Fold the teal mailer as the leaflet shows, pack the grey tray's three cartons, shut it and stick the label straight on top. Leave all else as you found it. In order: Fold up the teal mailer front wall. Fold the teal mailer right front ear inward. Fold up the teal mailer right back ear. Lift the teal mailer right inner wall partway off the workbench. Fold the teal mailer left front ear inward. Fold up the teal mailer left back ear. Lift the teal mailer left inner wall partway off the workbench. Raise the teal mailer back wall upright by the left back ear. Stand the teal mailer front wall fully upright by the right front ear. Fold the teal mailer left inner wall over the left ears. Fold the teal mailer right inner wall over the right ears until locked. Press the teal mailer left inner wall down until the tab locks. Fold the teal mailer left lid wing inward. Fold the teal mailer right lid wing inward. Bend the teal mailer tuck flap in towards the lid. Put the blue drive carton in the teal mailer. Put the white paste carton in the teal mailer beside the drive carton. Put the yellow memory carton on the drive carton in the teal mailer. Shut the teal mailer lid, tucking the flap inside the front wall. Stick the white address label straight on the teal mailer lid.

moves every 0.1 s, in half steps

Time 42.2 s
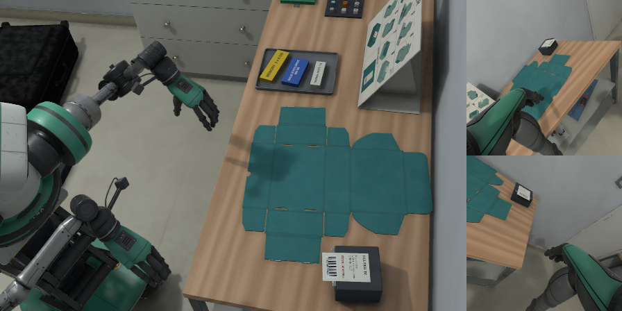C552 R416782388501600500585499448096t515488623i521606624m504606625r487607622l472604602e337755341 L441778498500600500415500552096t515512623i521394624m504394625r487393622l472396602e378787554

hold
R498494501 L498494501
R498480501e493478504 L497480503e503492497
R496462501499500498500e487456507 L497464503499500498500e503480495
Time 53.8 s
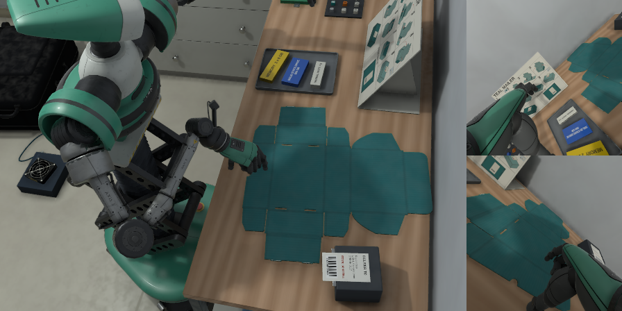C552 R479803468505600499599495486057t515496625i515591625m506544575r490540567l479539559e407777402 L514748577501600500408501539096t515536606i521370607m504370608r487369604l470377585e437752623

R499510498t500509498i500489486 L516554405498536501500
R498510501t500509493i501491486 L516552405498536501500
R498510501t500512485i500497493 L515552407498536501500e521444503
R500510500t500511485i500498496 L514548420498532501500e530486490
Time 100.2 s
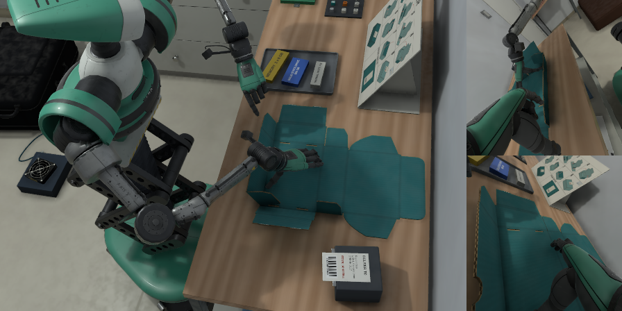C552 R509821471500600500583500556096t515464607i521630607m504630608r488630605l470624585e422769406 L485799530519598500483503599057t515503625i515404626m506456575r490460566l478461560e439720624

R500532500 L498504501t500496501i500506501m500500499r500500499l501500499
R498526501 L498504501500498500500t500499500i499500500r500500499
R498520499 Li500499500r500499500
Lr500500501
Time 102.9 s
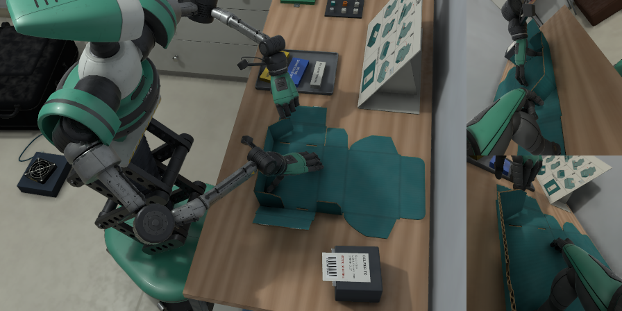C552 R509824471502600501583498556096t515463605i522629607m504632607r488630605l470624585e422771407 L508813526509599507487494599056t515502624i516405625m506456575r490460566l479461559e445767612

Rt501503503 L529484451521494532500
Rm501492505 L519482447522494529500i499498500
Rm501491505 L510484446524494529500
L499484442526494526500
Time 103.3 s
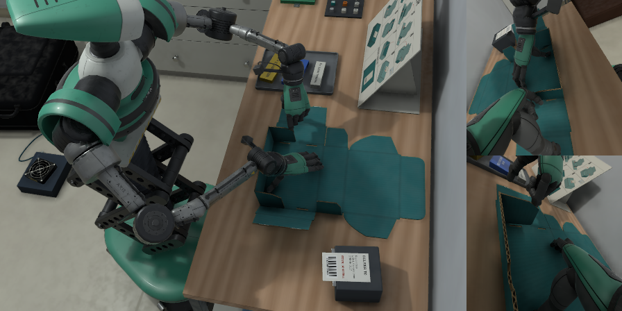C552 R510824471502600501583498556096t515463606i522629607m504632607r488630605l470624585e422771407 L510809516487596524487475596057t515502624i514404625m506456575r490460566l479461559e460772593

L486486440526494522500
Rm500491505 L474488441525496516500
L460492449519498509500
Rm500490505 L452496461514500505500i501500500
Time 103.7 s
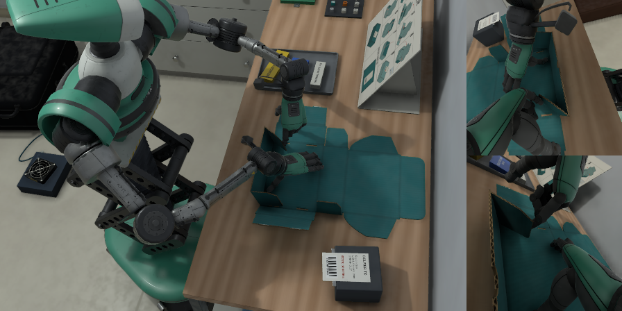C552 R510824471502600501583498556096t515463606i522629607m504631607r488630605l470624585e422771407 L502806505477590538487458590057t515502624i514404625m506456575r490460566l479461559e468772579

L448498476507500502500
Rt500504504m500490506 L460498488502500501500
L479500497
L496502499
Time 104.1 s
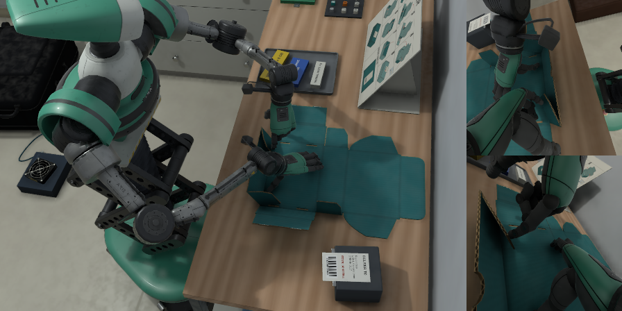C552 R509824472502600501583498556096t515463606i522629607m504631608r488630605l470624585e422771407 L495806503477589540487456589057t515502624i515403625m506456575r490460566l479461559e467773578

hold
Rm500489506 L502502499i501501500
hold
L506500500
L532502510498500501500
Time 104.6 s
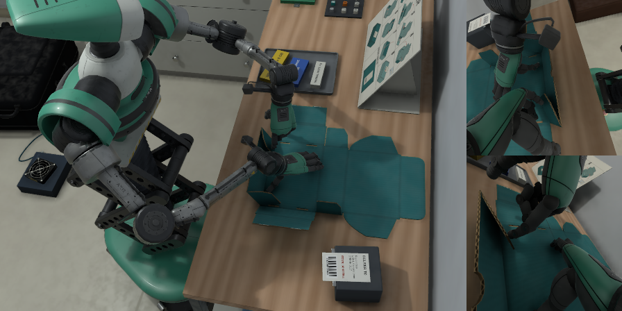C552 R510824472502600501583498556096t515463606i522629607m504631608r488630605l470624585e422771407 L496806503477589540488457589057t515502624i515404625m506456575r490460566l479461559e467773578

L562502523494500500500
L569506544486500493500
Rm501488506 L557510559476502488500t500497500i500503500
Rm501488505 L532516566472504480500t500494499i500509495
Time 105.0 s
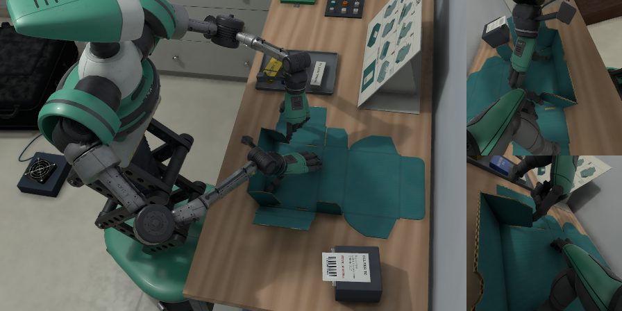C552 R510824472502600501583498556096t515463606i522629607m504631608r488630605l470624585e422771407 L509808512482594529486469594054t515500624i516407625m506456575r490460566l479461559e466772583

L513516565473506474500t500490494i499513488
L499514558476506471500t500488486i500513483
Rt500505503 L493512553478506471500t500489484i500505491
L501506541480506472500t500496491i501503494
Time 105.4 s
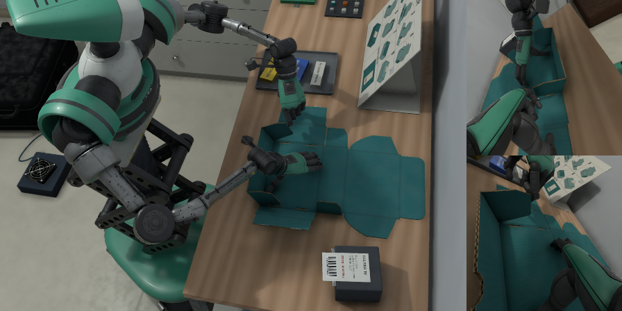C552 R510824472502600501583498556096t515463605i522629607m504630608r488630605l470624585e422771407 L509811523503599512486489598032t516486610i515421610m506456575r490460566l479461559e453771602

L518504528481504476500t500499497i500499500
Rm500489506 L554504502485500490500t500496500i501504499m500500499r500500499
L588508479488496501500t500498498i500501499
Rt501504504 L608508463492496508500t500497500i500503499
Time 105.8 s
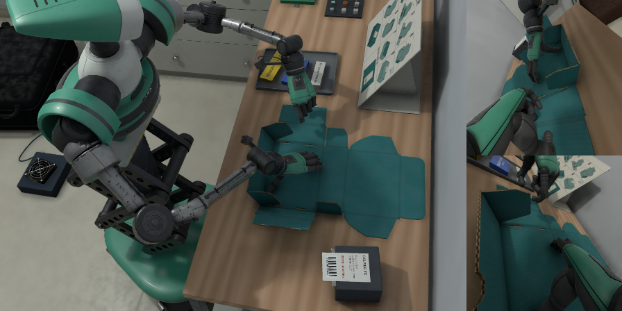C552 R509824472503600501583497556096t515464605i522629607m504630608r488630605l470624585e422771407 L522811522509600501485500599028t516483608i516423608m506456574r490460566l479461559e452772603

L611510458492496510500t500492499i501508497m500500497r500500497l500499498
Rm501490506 L611508458492496508500t500500498i500499499m500500501r500500501l500500501
L608512461492496508500m500500501r500500501l500500501
L591532468493498506500
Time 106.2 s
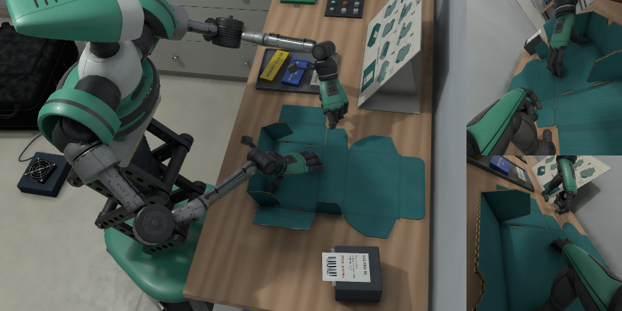C552 R510824472503600501583497556096t515463606i522629607m504629608r488630605l470624585e421771407 L543813514502600496483504599027t516482607i516424607m506456574r490460566l479461559e466773582

L568556474495498503500t500502500
Rt500504503m500491505 L539548484
L515522494
hold
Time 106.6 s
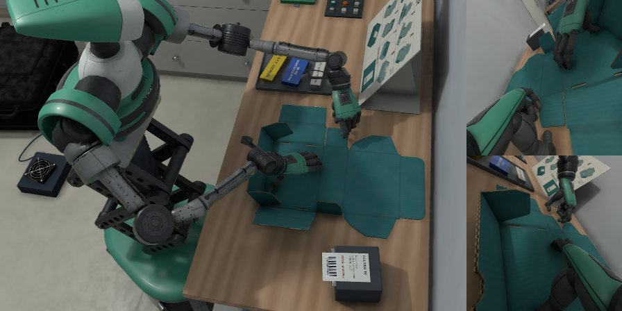C552 R510824472503600501583497556096t515463605i522629607m504629608r488630605l470624585e421771407 L550820511501600494483506598029t516483607i516423607m506456574r490460566l479461560e472770570

hold
Rm500492505 L502502499
hold
L502506499501500502500
L501516498
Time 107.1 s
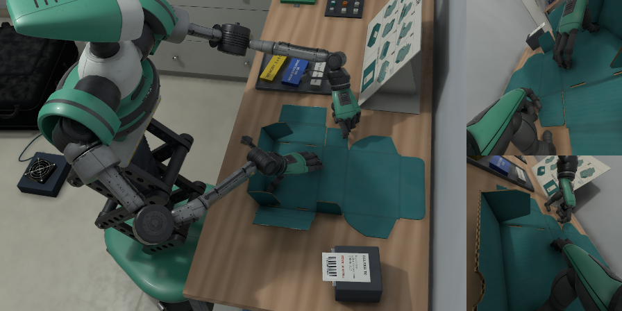C552 R509824472503600501583497556096t515463605i522629607m504630608r488630605l470624585e421771407 L550821511501600494483506598029t516483607i516423607m506456574r490460566l479461560e471771570

Rm500492505 L501524498
L499526496
Rm500493505 L499520496
L497518490
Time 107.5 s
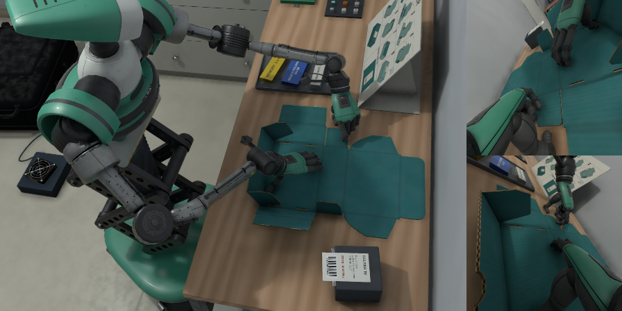C552 R509824472503600501583497556096t514464606i522629607m503630609r488630605l470624585e422771407 L550823511501600495483506598029t515483607i516423607m506456574r490460566l479461560e471771569

Rm501493504 L497518482
L498518478
Rt502504503 L497516482496500499500t502501500i500500501
L497514490484500496500
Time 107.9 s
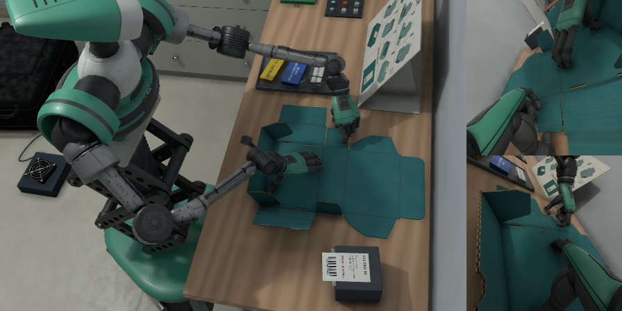C552 R509824472503600501583497556096t514464606i522629607m504630609r488630605l470624585e422771407 L549823508503600493483507598030t514484607i516423608m506456574r490460566l479461560e471771568

L497512495475500492500
Rt502503503 L497510497473498491500t503499500
L499510496473498491500
L498510494471498491500t504499500
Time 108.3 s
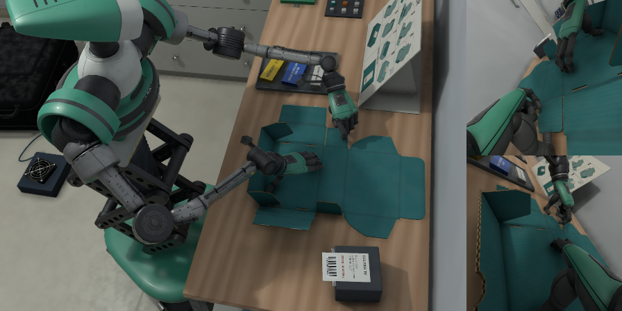C552 R509824472503600501583497556096t515463606i522629607m504630609r488630605l470624585e421771407 L549822508510597476483525595030t515484607i516423608m506456574r490460566l479461560e467776573

L498508494469498492500
L498504494468498488500e472526512
Rm502494503 L498500494465496486500t504498499
L497500497465496486500
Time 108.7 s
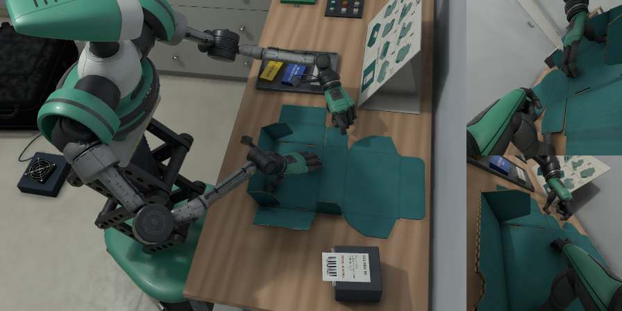C552 R509824472503600501583497556096t515463606i522629607m504630608r488630605l470624585e421771407 L550819508518588457484546587030t516485608i516423608m506456574r490460566l479461560e462781576

L497498495463496485500
L497496495463494485500
L497494495461492485500t503497499
L497492495461492485500
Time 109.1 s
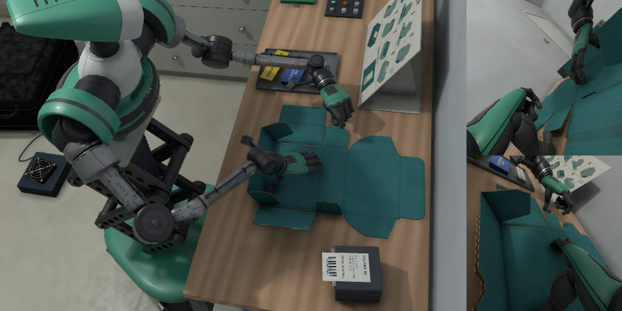C552 R509824472502600501583498556096t515463606i522629607m504630608r488630605l470624585e422771407 L549816509529573438487567573029t516483607i516423608m506456574r490460566l479461560e456786576

Rm501495504 L497486488468494488500
L496472476
L496460462496500499500
L493458450509500504500
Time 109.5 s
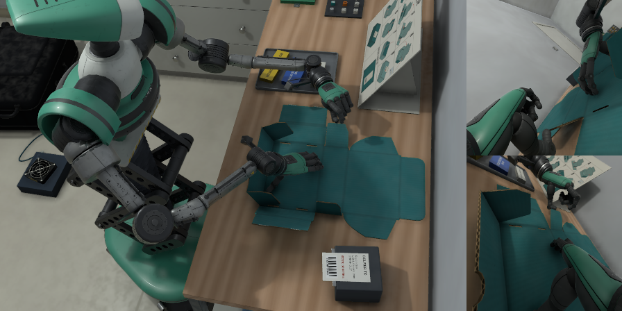C552 R509824471503600501583498556096t515463606i522629607m504630608r488630605l470624585e421771407 L549808506533566433489573567026t516481606i516423608m506456574r490460566l479461560e453789575

L493468442516500504500t504501500
L492478438518500504500t504502501
L491492436518500506500t504504501
L489504435520500505500e518488497
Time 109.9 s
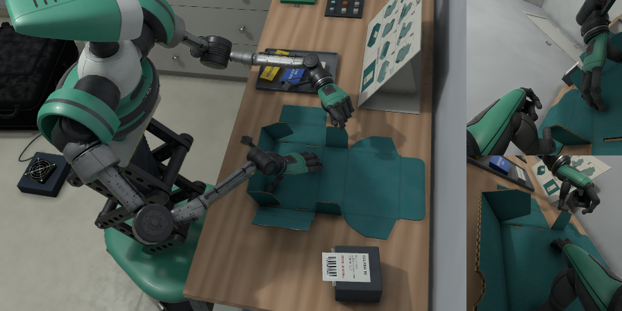C552 R509824471502600501583498556096t515463606i522629607m504630608r488630605l470624585e421771407 L547802496532575441487565575023t517478605i516423608m506456574r490460566l479461560e455787576

Rm502495504 L490514437520500505500t502507502e519488493
L493510442518500504500t500504501e519488487
Rt500504503 L492516446518500504500t499502500
L494526452518500504500t498501500
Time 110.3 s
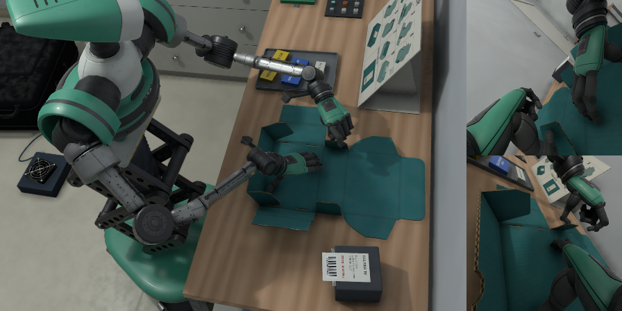C552 R509824471502600501583498556096t516463606i522629607m505630608r488630605l470624585e421771407 L544806484529584454485551585030t519485607i516423608m506456574r490460566l479461560e459784573

Rm500495504 L495534456515500502500
L496538462515500502500t498500500
L496538468513500503500
Rm501496503 L498536476513500503500t499499499
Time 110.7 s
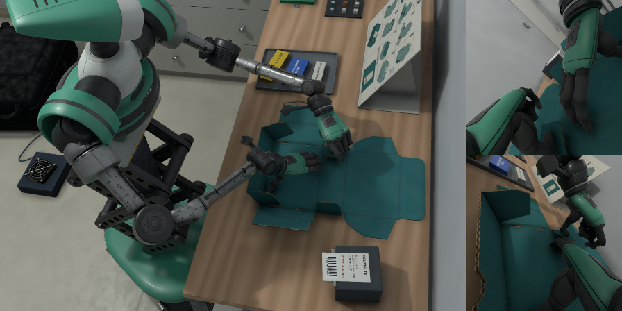C552 R509824471503600501583497556096t515463606i522629607m504630608r488630605l470624585e421771407 L543813477527589463485542589030t516485607i516423608m506456574r490460566l479461560e461783568

L500530484509500502500t499499499
Rt500504503 L502516493504500501500
hold
hold
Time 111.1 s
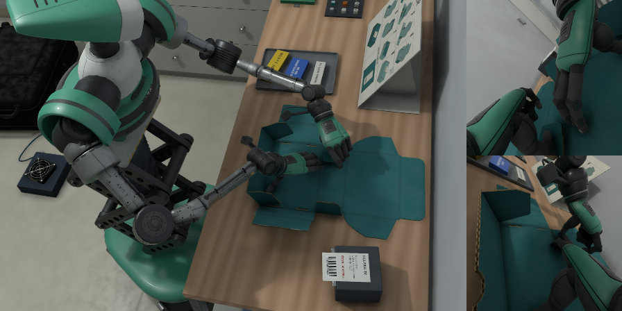C552 R509824471503600501583497556096t515463606i522629607m504630608r488630605l470624585e421771407 L543816475527590466485539591029t516483607i516423608m506456574r490460566l479461560e462783566

hold
L502502499
Rm500496503 L504490507496498499500
L507466525487498499500
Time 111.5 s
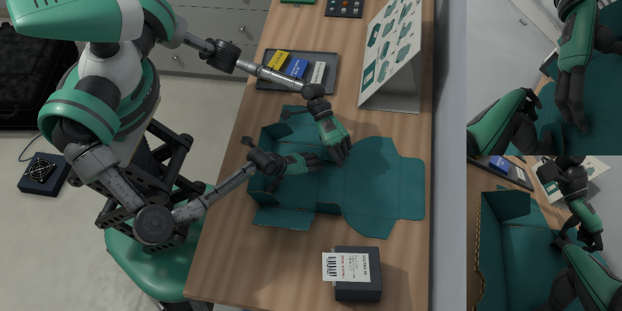C552 R509824471503600501583497556096t515463605i522629607m504630608r488630605l470624585e421771407 L543814476528589464484541590029t515483607i516423608m506456574r490460566l479461560e462783566

L509450543481500497500
L513450557476502496500t501500500
Rt499503503m501497503 L515462564474500495500
L516476570474500495500
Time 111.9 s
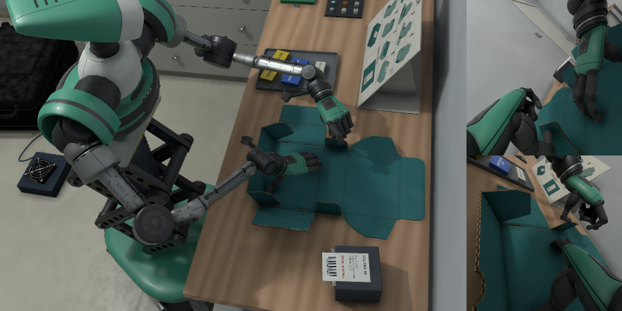C552 R509824471503600501583497556096t515463605i522629607m504630608r488630605l470624585e421771407 L545804488530581450486556581029t516483607i516423608m506456574r490460566l479461560e458785574

L512490577479502497500
L507498589490508503500
L496502594504514507500
L480504596517516510500
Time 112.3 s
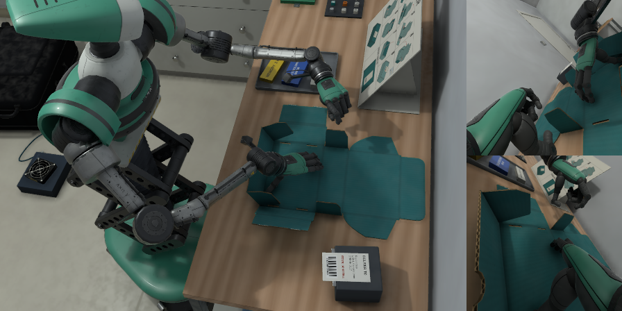C552 R509824471502600501583498556096t515463606i522629607m504630608r488630605l470624585e421771407 L545803503527578444489560579029t516483607i516423608m506456574r490460566l479461560e455785581

L464510592526516514500
L450512584531516517500e489466569
L442516577532516519500e487464568
Rt500503503 L441518573532514519500
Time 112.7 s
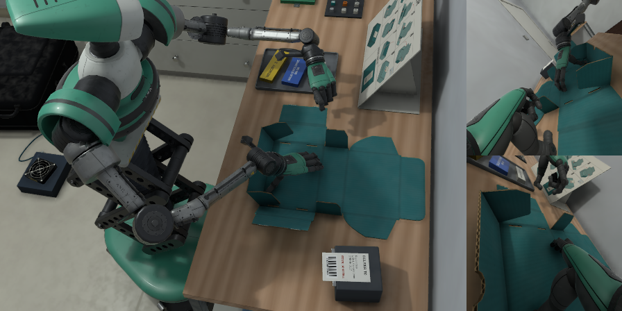C552 R509824471502600501583498556096t515463606i522629607m504630608r488630605l470624585e421771407 L534806524512591461494540591029t516483607i516423608m506456574r490460566l479461560e453779594

L447524568533512516500
L459536556535510516500
L475550540537506513500
L492562523537504509500
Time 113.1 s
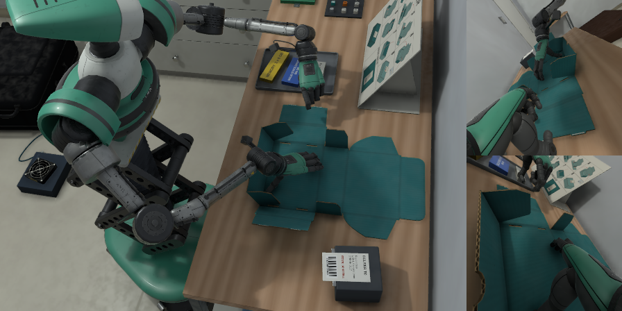C552 R509824471502600501583498556096t515463606i522629607m504630608r488630605l470624585e421771407 L526815536501599484496516599029t516483607i516423608m506456574r490460566l479461560e451773602

L501556512530502504500
L503532503
L502510501506500500500
hold
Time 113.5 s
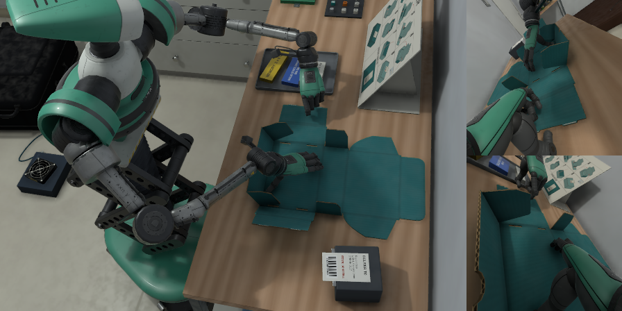C552 R509824471502600501583498556096t515463606i522629607m504630608r488630605l470624585e421771407 L526820537500600495497505600029t516483607i516423608m506456574r490460566l479461560e453773600

hold
L504512499
L504522499
Rt500504502m500498502 L501528498
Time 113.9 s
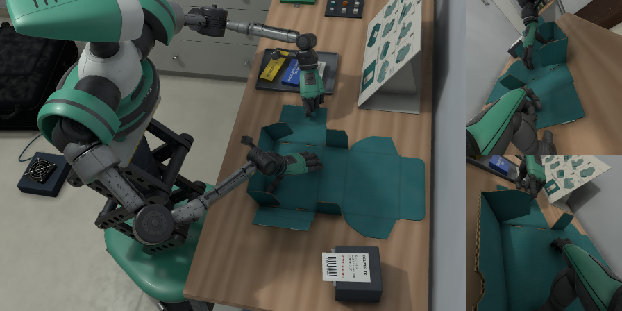C552 R509824471502600501583498556096t515463606i522629607m504630608r488630605l470624585e421771407 L526823537500600495497505600029t516483607i516423608m506456574r490460566l479461560e453774600

L501526498
L500516492
Rt500503503 L499514488
L497514482
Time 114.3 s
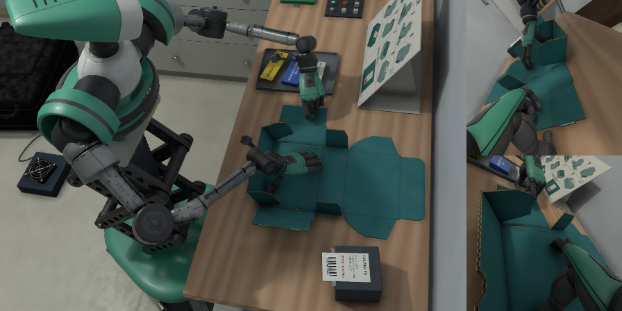C552 R509824471502600501583498556096t515464606i522629607m503631608r488630605l470624585e422771407 L526824536501600495497505600028t516483607i516425607m506456574r490460566l479461560e453775599

Rm501497503 L497514482498502501500i500497501
Rt500503502 L499512488488502501500
Rm502497503 L500508494477500500500i499497501
Rt501503502 L499506496473500499500
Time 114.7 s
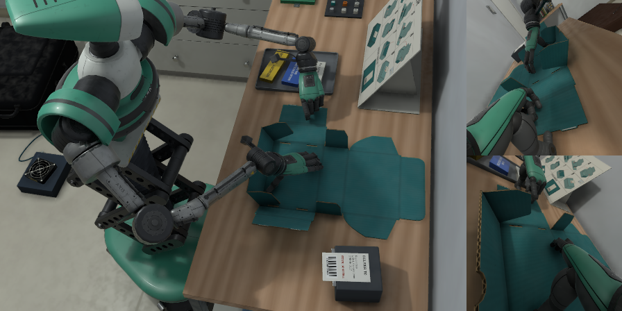C552 R509824471502600501583498556096t514464605i522629607m503630608r488630605l470624585e421771407 L525823534502599486497514599030t516484607i516422608m506456574r490460566l479461560e452776599

L499506498470500497500i500501500
Rt501502502 L501506498470500497500t500499500
L501506496468498498500
L501502496467498498500t500499500
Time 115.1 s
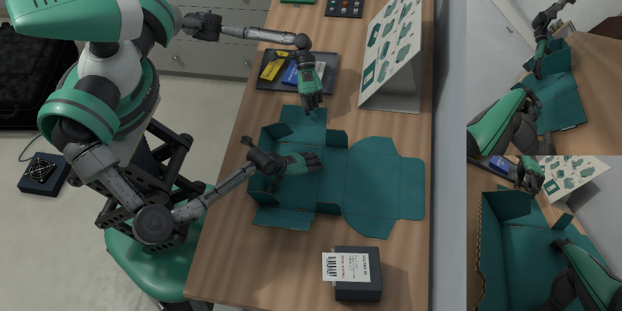C552 R509824471502600501583498556096t515464605i522629607m504630608r488630605l470624585e421771407 L525821534504594467497534594030t516484607i516423608m506456574r490460566l479461560e448778600

L501498498464500497500
Rt501502502 L502494499464500495500
L502494499462498496500t500498499
L500492500462496496500t500497499
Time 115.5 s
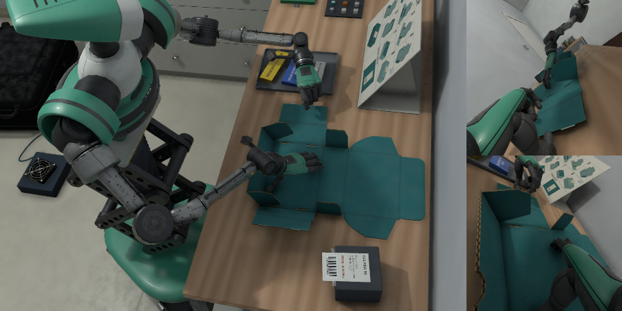C552 R509824471503600501583498556096t515463605i522629607m504630608r488630605l470624585e421771407 L525818534507584445498555584030t516485607i516423608m506456574r490460566l479461560e445782598

Rt501502502 L500490500460496496500e487520483
L502488499460498496500t500497499e491520480
L501484498460498496500e493522475
L499474490464498497500
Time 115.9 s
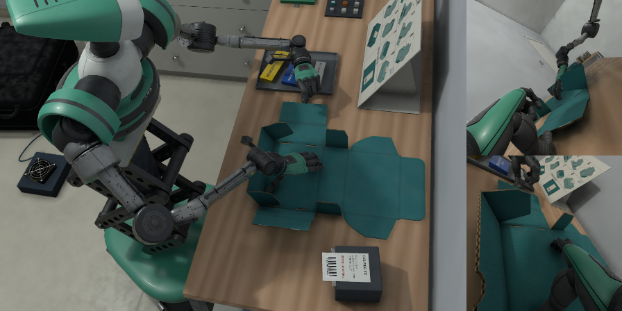C552 R509824471503600501583497556096t515463605i522629607m504630608r488630605l470624585e421771407 L525814535511566426498575567028t516483607i516423608m506456574r490460566l479461560e442786595

Rm502498503 L499464480468500498500
L496462468479500499500
L496464468490500501500t500501500
L496468468496500501500
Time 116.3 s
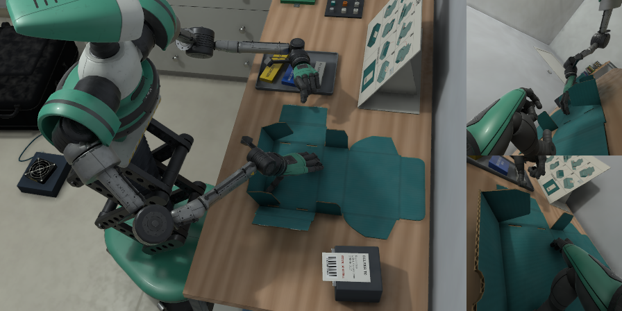C552 R509824471502600501583497556096t516463605i522629607m505630608r488630605l470624585e421771407 L524806528511557419499582557027t516482606i516423608m506456574r490460566l479461560e441789592

L496476468494500500500
L497498472494500500500
Rt500502502m500498503 L496514478494500502500
Rm500497502 L498508478500500500500
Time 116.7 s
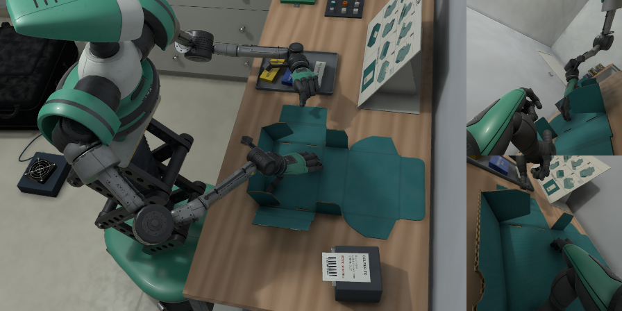C552 R509824471503600501583497556096t515463606i522629607m505631608r488630605l470624585e421771407 L523805523511554417498584554028t516483606i516423608m506456574r490460566l479461560e439791590

L496490470504500501500
L495470458509500502500e497494513
Rt500502502 L491458449513500501500
L491454440515500500500
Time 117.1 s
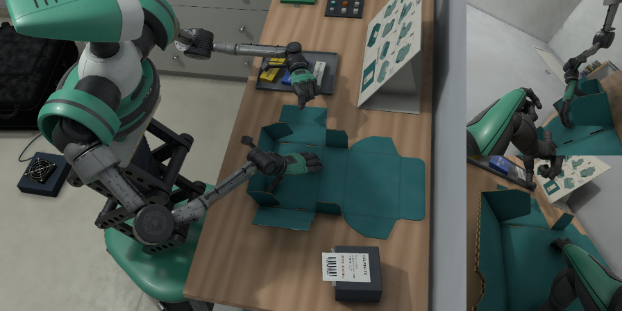C552 R509824471502600501583498556096t515463606i522629607m504631608r488630605l470624585e421771407 L521799514511560421498580560028t516483606i516423608m506456574r490460566l479461560e439790592

L488458433513500501500
L489466428513500501500
L488474431513500501500
L492484454508500500500
